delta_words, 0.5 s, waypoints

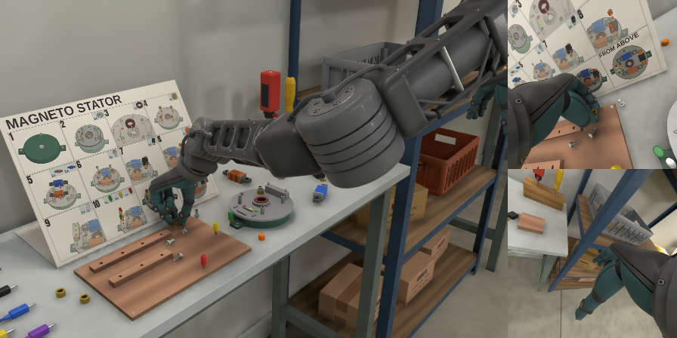R 541 360 1070, 0 100 0, -28 0 96, 96, tips 15 -12 123, 21 106 124, 4 106 125, -13 107 122. L -155 506 876, 0 100 0, 87 0 -49, 6, tips 15 -36 124, 24 -56 126, 7 -58 125, -10 -40 64. Base. Camera 529, 0 41 91, 100 -1 0

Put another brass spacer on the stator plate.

L right 1 up 11 close 6t501493498i499504499m500504499r500500495
